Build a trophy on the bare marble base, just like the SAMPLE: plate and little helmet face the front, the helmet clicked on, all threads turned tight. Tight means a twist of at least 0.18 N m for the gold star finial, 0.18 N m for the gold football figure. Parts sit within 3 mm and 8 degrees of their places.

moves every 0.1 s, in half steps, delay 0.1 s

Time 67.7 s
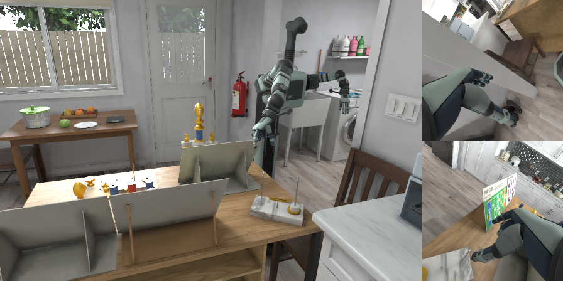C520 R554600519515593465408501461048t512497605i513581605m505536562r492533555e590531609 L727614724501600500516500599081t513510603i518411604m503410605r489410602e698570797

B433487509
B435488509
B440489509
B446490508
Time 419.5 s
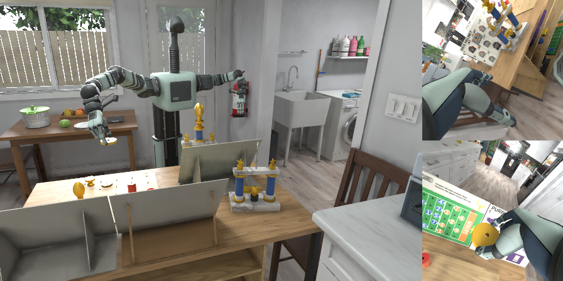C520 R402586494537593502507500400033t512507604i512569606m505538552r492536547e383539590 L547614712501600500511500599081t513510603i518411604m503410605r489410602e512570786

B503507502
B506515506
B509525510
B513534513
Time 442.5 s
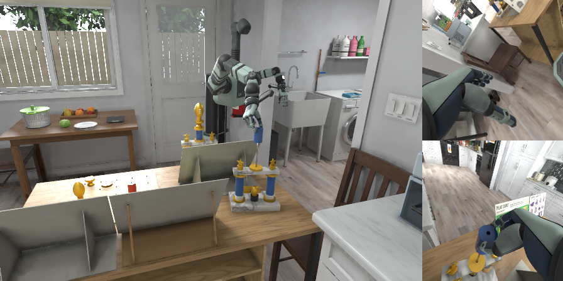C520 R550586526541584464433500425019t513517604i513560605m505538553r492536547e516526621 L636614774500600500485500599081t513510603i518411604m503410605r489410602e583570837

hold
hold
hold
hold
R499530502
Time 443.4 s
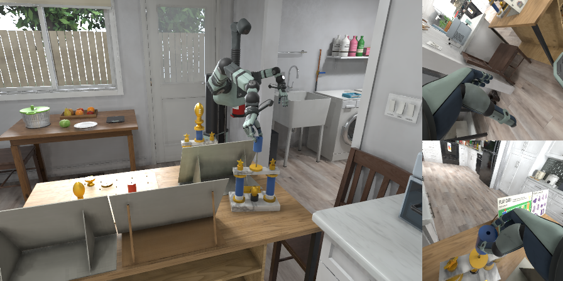C520 R550598526541584464433500425019t513517604i513560605m505538553r492536547e517531618 L636614774500600500485500599081t513510603i518411604m503410605r489410602e583570837

R499574502
R499552502
R499530502t502512498i501489498
R499514504t500504499i500496499
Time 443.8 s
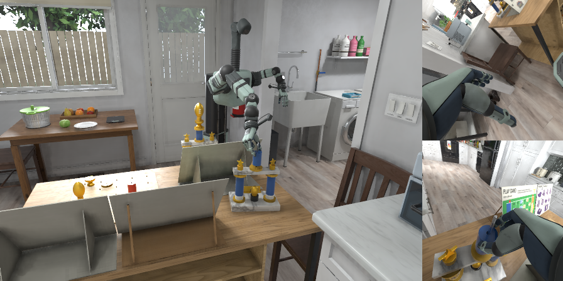C520 R550614526541584464433500425019t513517604i513560605m505538553r492536547e519539615 L636614774500600501485500599081t513510603i518411604m503410605r489410602e583570837

Rt500499500i500501500
hold
R497500501t500499500
Rt500499500i501500500
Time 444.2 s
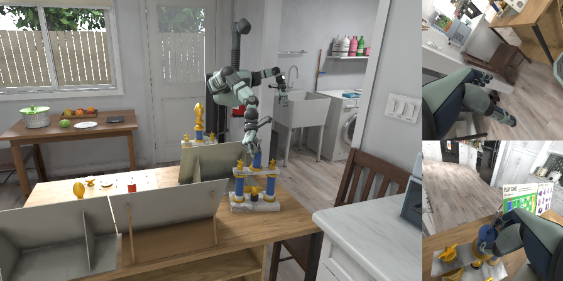C520 R551616526541584464433500425021t513516604i513562605m505538553r492536547e519540615 L636614774500600501485500599081t513510603i518411604m503410605r489410602e583570837

Rt500497500i500502500
Rt500493500i500507500m500499503r500499502
Rt500492500i500510500m500499506r500499504
Ri500507500m500499507r500498505
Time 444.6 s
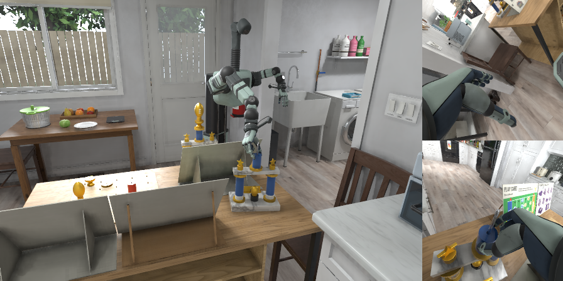C520 R550616526541584464433500425025t513513604i513564605m505537553r492535547e519541615 L636614774500600501485500599081t513510603i518411604m503410605r489410602e583570837

Rt500497500r500499505
Rm500500504r500500504
R494484505r500500503
R491462510
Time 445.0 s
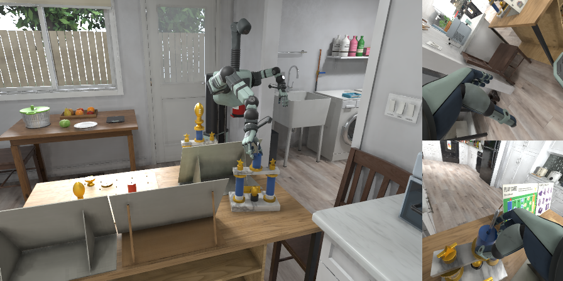C520 R550616526541584464433500425033t513507604i513571606m505536560r492534553e519541615 L636614774500600501485500599081t513510603i518411604m503410605r489410602e583570837

R479446519t500496500i500504500
R468446530t500493500i500507500m500500501
R454464544t500491500i500509500
R446488558
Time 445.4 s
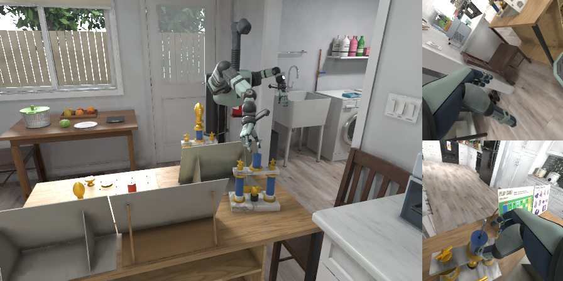C520 R547607530541584463433500425038t513504604i513575606m505536562r492534555e513533617 L636614774500600501485500599081t513510603i518411604m503410605r489410602e583570837

R455504549
R478506524
hold
hold
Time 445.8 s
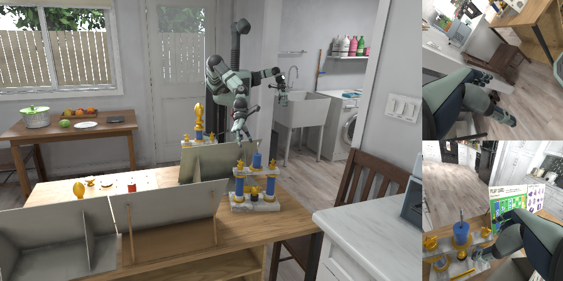C520 R538606539541583463433500425048t513498604i513581606m505536562r492534555e504527620 L635614774501600500485500599081t513510603i518411604m503410605r489410602e583570837

hold
hold
hold
R495496503
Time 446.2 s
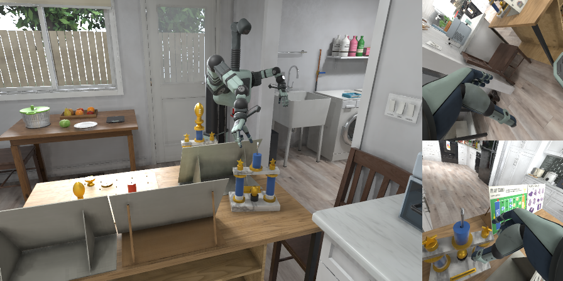C520 R539606538541584463433500425048t513498604i513581606m505536562r492534555e504527620 L636614774500600501485500599081t513510603i518411604m503410605r489410602e583570837

hold
hold
R497500501
B499497499
B496490495
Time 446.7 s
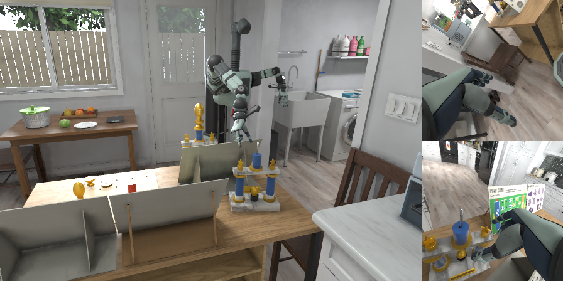C520 R538606539541584463433500425048t513498604i513581606m505536562r492534555e503527620 L636614774500600501485500599081t513510603i518411604m503410605r489410602e583570837

B491480490
R490502497501500498500 B487470486
B483460482
B479452478
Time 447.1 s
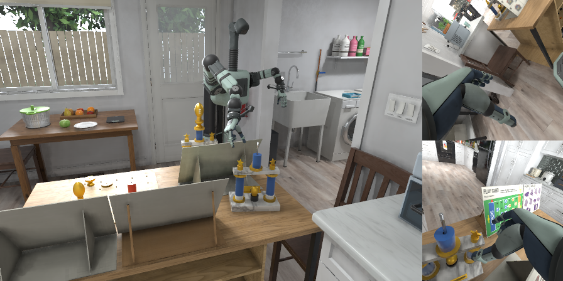C520 R527605536540584462431500427048t513498604i513581606m505536562r492534555e493527617 L630615768500600500487500599081t513510603i518411604m503410605r489410602e578570832

B476446474
B474442472
B472438470
B472437469
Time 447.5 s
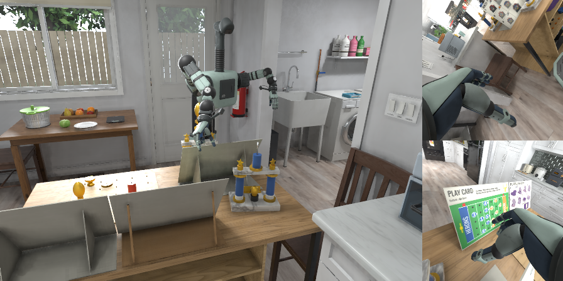C520 R490606526537584460426500432048t513498604i513581606m505536562r492534555e462527610 L610614751500600500495500600081t513510603i518411604m503410605r489410602e563570819

B472437469
B473438471
B474441473
B476447475
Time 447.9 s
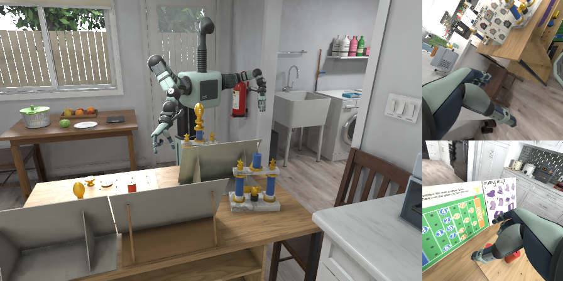C520 R445606518534584457421500439048t513498604i513581606m505536562r492534555e425527605 L584614732501600500503500600081t513510603i518411604m503410605r489410602e544570804

B479454477
R505494506 B483462481
B488471486
B492481491
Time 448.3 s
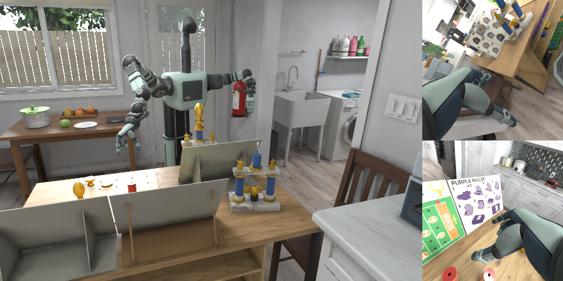C520 R410606515531583455417501444048t513498604i513581606m505536562r492534555e397527603 L563614719501600500510499599081t513510603i518411604m503410605r489410602e529570793

B496491496
hold
hold
hold
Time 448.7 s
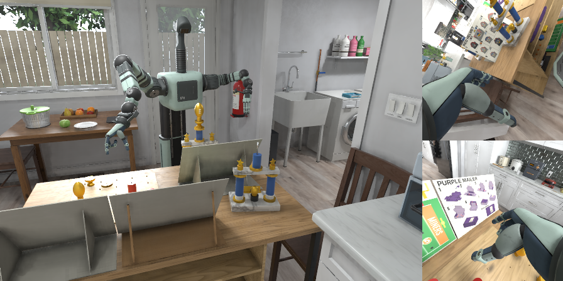C520 R402606515530583454416501446048t513498604i513581606m505536562r492534555e390527603 L558614716501600500512499599081t513510603i518411604m503410605r489410602e525570791

hold
hold
hold
hold
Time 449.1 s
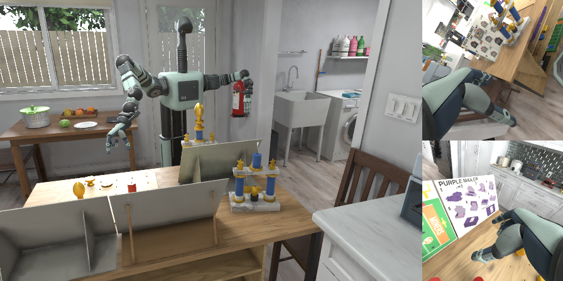C520 R402606515530584454416500446048t513498604i513581606m505536562r492534555e390527603 L559614716501600500512500599081t513510603i518411604m503410605r489410602e525570791

hold
R478504541502508501500
R456516578506516502500
R447534594506520502500
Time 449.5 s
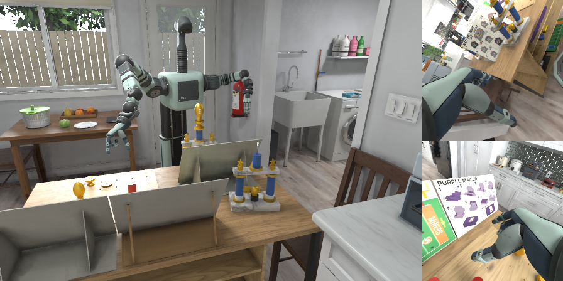C520 R401606518529584454415500448048t513498604i513581606m505536562r492534555e389526604 L559614716500600500512499599081t513510603i518411604m503410605r489410602e525570791

R449552589506522502500
R451564581508522502500
R455568576508520502500
R457570575508520502500
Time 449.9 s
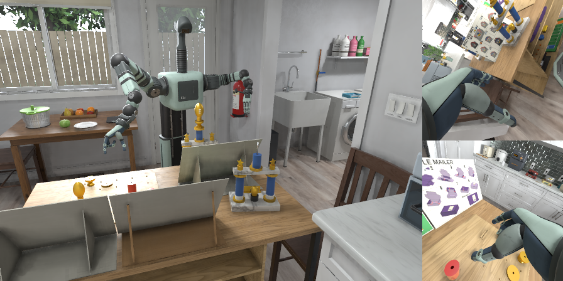C520 R390616536521586454408501461048t513498604i513581606m505536562r492534555e383526607 L558614716501600500512500599081t513510603i518411604m503410605r489410602e525570791

R457572575508522502500
R458574573506522502500
R459578571506520502500
R462582568508520502500
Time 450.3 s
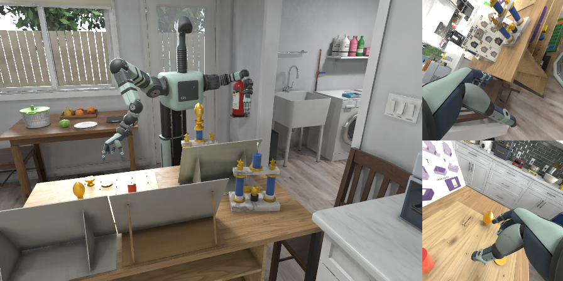C520 R381632551512589456403501476048t513498604i513581606m505536562r492534555e382532603 L559614716501600500512500599081t513510603i518411604m503410605r489410602e525570791

R463584564508520502500
R464586562506520502500
R464586560506520502500
R465586558506520502500
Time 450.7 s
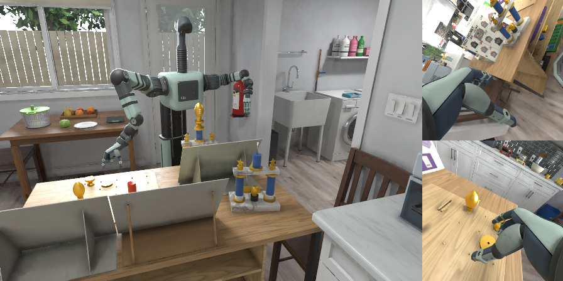C520 R373650565505591459400501490048t513498604i513581606m505536562r492534555e384545597 L559614716501600500512500599081t513510603i518411604m503410605r489410602e525570791

R468582555506520502500
R478552537
R493518515502504501500
hold
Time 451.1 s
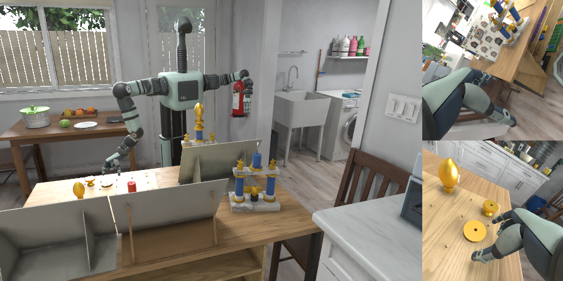C520 R367666575499592462400500503048t513498604i513581606m505536562r492534555e386559594 L559614716501600500512500599081t513510603i518411604m503410605r489410602e525570791

R499498502
hold
hold
R500500500
R501502498
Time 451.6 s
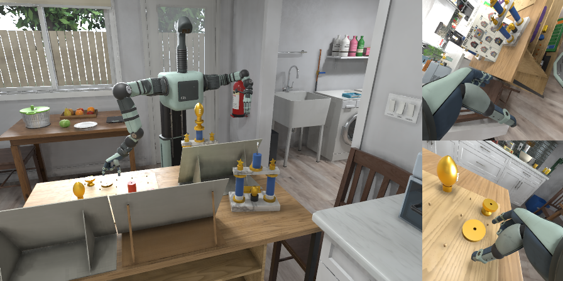C520 R367666575498593462400500503048t513498604i513581606m505536562r492534555e386560593 L559614716501600500512500599081t513510603i518411604m503410605r489410602e525570791

hold
hold
hold
R486514483
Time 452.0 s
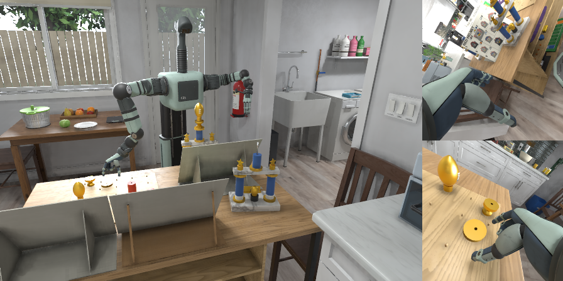C520 R367667575498593462400499503048t513498604i513581606m505536562r492534555e387560593 L559614716501600500512500599081t513510603i518411604m503410605r489410602e525570791

R475528467t500502500i500499500
R475538467t500505500i500496500
R484536478501500498500t500505500
R492524491t500505500i500496500
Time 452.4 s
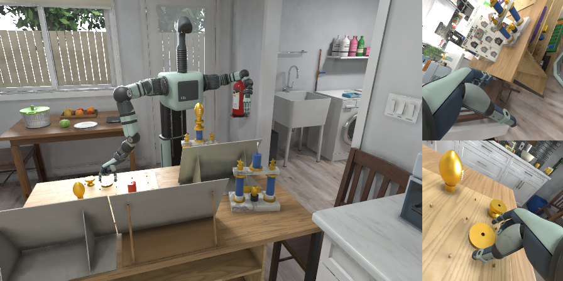C520 R363673569499593463400500503044t513501604i513578606m505536562r492534555e387564593 L559614716501600500512500599081t513510603i518411604m503410605r489410602e525570791

R496510499t500505500i500496500
Rt500505500i500496500
R499500502i500496500
Rt500504500i500496500
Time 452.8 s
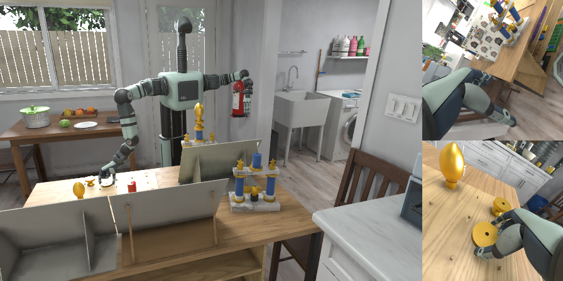C520 R363675568499593463400500503036t513506604i513574606m505536562r492534555e387567593 L559614716501600500512500599081t513510603i518411604m503410605r489410602e525570791

Rt500499500i500501500
Rt500504500i500496500m500500499
Rt500509500i500491500m500500498r500500498
R499494502t500513499i500487499m500500497
R500470500m500500497r500500497
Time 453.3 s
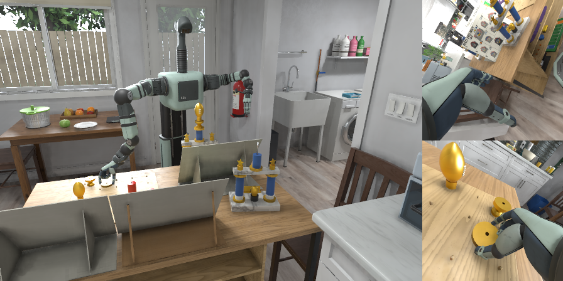C520 R363675568499593463400500503034t513507605i513572606m505536562r492534555e387567593 L559614716501600500512500599081t513510603i518411604m503410605r489410602e525570791

R502442494500498500500t501513499i501486499m500500497
R512420481500492500500t501514499m500500497r500500498e472434514
R522408465500486500500r500500498
R527402454500484500500m500500497r500500498
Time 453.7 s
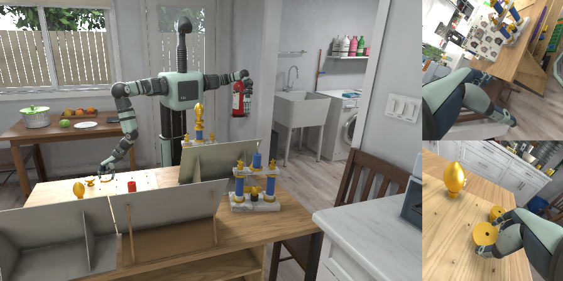C520 R364665566500593463400500501032t513508605i512571605m505536558r492534552e384557595 L559614716501600500512500599081t513510603i518411604m503410605r489410602e525570791

R528402452500482500500
R528402450501482503500m500500497r500500498
R530402446501482503500
R532404445500482500500
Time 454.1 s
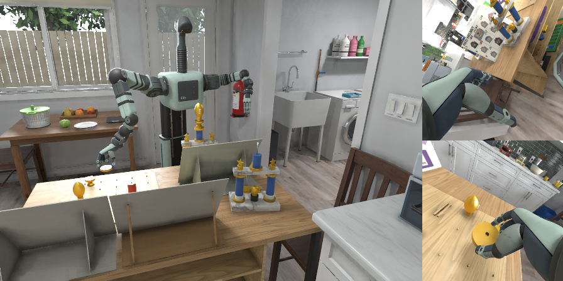C520 R370644556504593463401500488032t513508605i513571605m505536555r492534550e382541599 L559614716501600500512500599081t513510603i518411604m503410605r489410602e525570791

R533408443500482500500m500501499r500501499
R533410441500482500500
R537410436500482500500
R538414434500482500500
